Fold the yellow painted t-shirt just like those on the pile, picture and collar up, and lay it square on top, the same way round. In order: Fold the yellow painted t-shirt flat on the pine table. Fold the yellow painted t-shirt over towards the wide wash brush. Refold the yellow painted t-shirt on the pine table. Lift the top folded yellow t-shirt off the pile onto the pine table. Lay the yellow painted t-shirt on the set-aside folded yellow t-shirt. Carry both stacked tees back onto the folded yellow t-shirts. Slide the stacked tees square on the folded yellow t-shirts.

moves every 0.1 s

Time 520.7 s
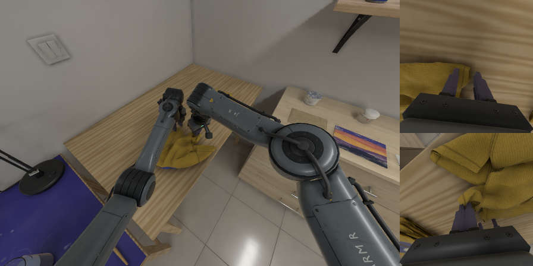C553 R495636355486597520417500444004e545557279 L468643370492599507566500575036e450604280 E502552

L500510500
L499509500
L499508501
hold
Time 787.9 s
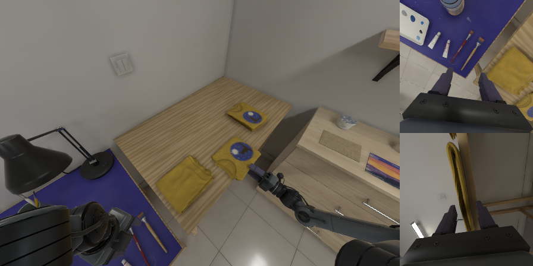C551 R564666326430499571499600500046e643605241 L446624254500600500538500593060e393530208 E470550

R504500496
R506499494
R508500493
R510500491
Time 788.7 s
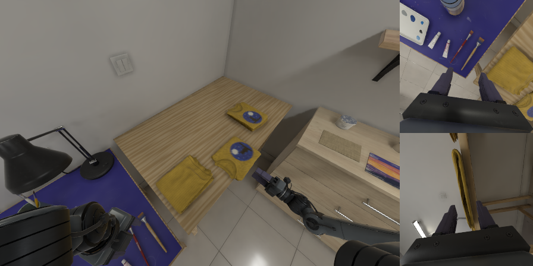C551 R570665320430500571499600500046e645601239 L446624254500600500538500593060e393530208 E470550

R500500500
hold
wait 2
R499500501500499500500 B500500499
R497500501 B500500497
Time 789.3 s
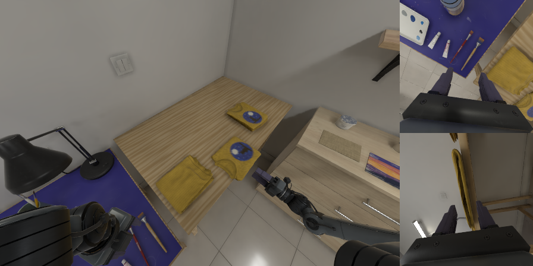C551 R570665320429499571499600500046e645601239 L446624254500600500538500593060e393530208 E470550

R496500501500499500500 B500500496
R495500502 B500500495
R494500502500499500500 B500500493
R493500503500498500500 B500500492
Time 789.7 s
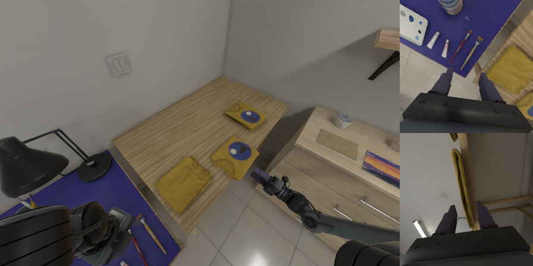C551 R568665321428499570499600500046e645601240 L446624254500600500538500593060e393530208 E470550

R492500503500498500500 B500500491
R491500504500498500500 B500500490
R490500504500497500500 B500500489
R489500504500497499500 B500500488
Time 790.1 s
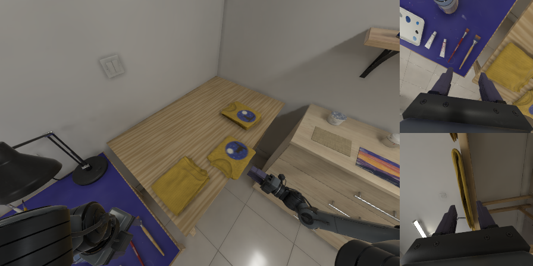C551 R564666323426499567499600500046e644603242 L446624254500600500538500593060e393529209 E470550

R487500504500497499500 B500500486
R486500504500497500500 B500500485
R485500504500497500500 B500500484
R485500504500497500500 B500500484
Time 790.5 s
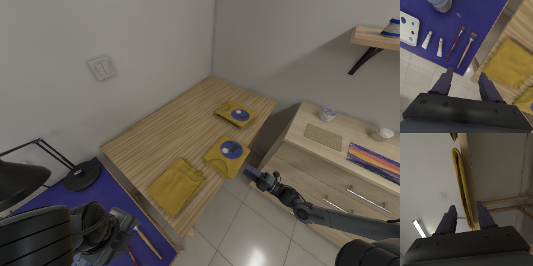C551 R558666325423500564500600500046e643604245 L446624254500600500538500593060e393529209 E470550

R484500505500496500500 B500500483
R483500505500496500500 B500500482
R481500505500496500500 B500500481
R481500504500496500500 B500500480
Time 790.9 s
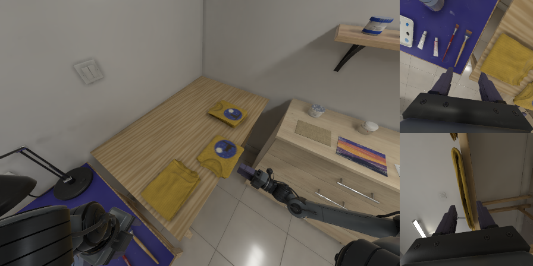C551 R550666327419499559500600500046e641608248 L446624254500600500538500593060e393530209 E470550

R480500504500496500500 B499500479
R480500504500496500500 B499500478
R480500503500495500500 B500500478
R479500503500495500500 B500500477
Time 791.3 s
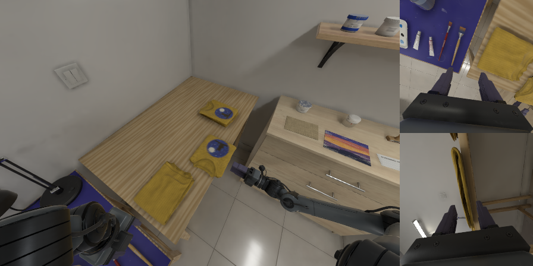C551 R541666329415499553499600501046e638611252 L446624254500600500538500593060e393529209 E470550

R477500504500495500500 B500500477
R477500503499495500500 B500499477
R477500502499495500500 B500499477
R478499502500495499500 B500500476
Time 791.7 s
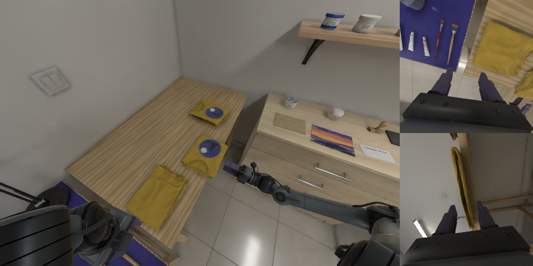C551 R531666330412499547499600500046e635616256 L446624254500600500538500593060e393529209 E470550

R477500502500495499500 B500500476
R476501501500495500500 B500500476
R477500501500495500500 B500500476
R477500500500495500500 B500500475
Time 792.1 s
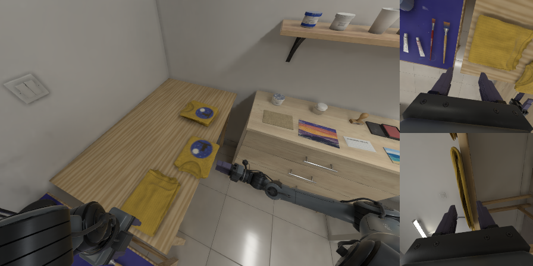C551 R521666331409499541499600500046e631620259 L446624254500600500538500593060e393529210 E470550

R477500500500496500500 B500500476
R477500499500495500500 B500500476
R477500498500495500500 B500500476
R477499499500495500500 B500500477
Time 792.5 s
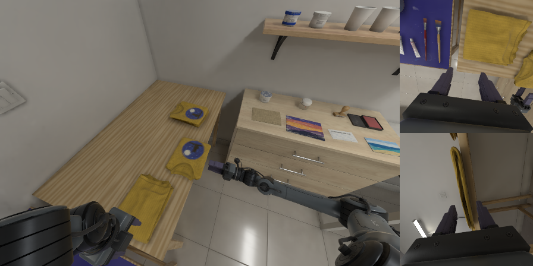C551 R510666331406499533499600500046e625624263 L446624254500600500538500593060e393529209 E470550

R478500498500495499500 B499500477
R478500498500496499500 B499500477
R479500497500496500500 B500500478
R480500497500495500500 B500500479
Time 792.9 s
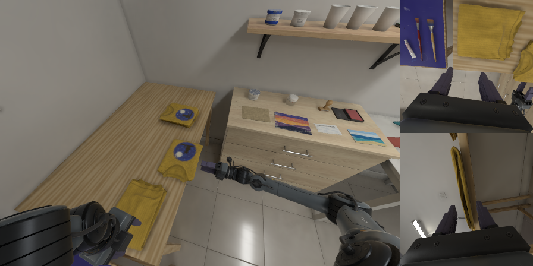C551 R500665330404500527500600500046e619628267 L446624254500600500538500593060e393529209 E470550

R480500497500495500500 B500500479
R481500497500496500500 B500500480
R482500496500496500500 B500500481
R482500496500496500500 B500500482
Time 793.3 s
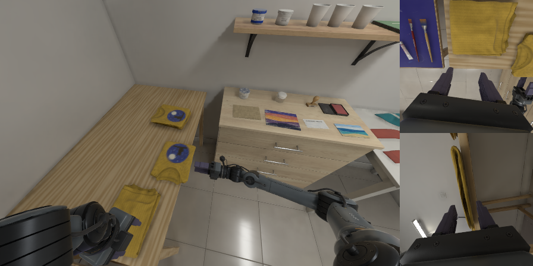C551 R491666329402499520499600500046e614631271 L446624254500600500538500593060e393529209 E470550

R483500496500497500500 B500500482
R484500496500497500500 B500500483
R486500496500497500500 B500500484
R487500497500497500500 B500500486
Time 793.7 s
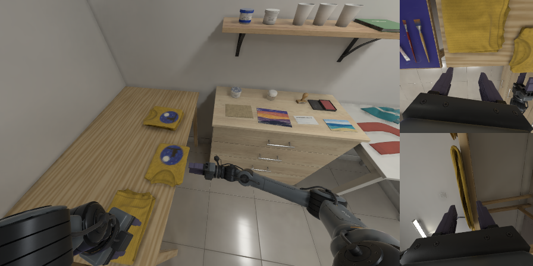C551 R484666327401499515499600500046e609633273 L446624254500600500538500593060e393529209 E470550

R487500497500497500500 B500500487
R488499497500497500500 B500500487
R490500496 B500500488
R491500497500498500500 B500499490
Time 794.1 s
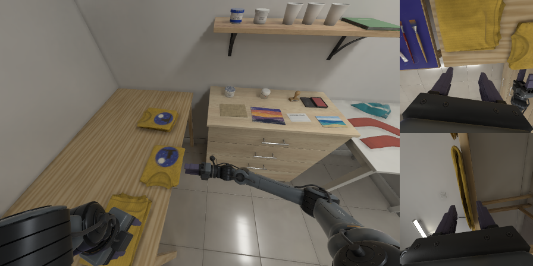C551 R479665326401499511499600500046e605634275 L446624254500600500538500593060e393530208 E470550

R492500497 B500499491
R493500498500498499500 B500500492
R494500498 B500501494
R495500499500499500500 B500500495
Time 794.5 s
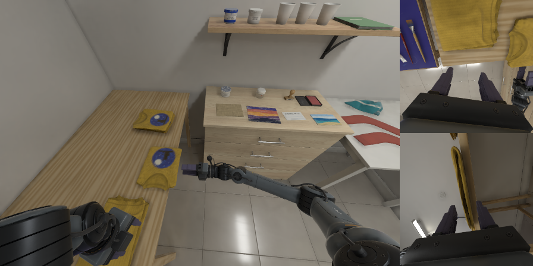C551 R476665325400500509500600500046e603634276 L446624254500600500538500593060e393530209 E470550

R496500498 B500500496
R498500499
R499500500 B500500499
hold
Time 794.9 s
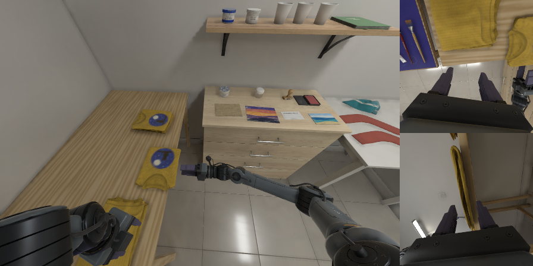C551 R474666325400500508500600500046e602635277 L446624254500600500538500593060e393530208 E470550

hold
R500500500500500500506 L500500500500500500494
R501497500500500499500 L499500500
R502494500 L497500501500499500494
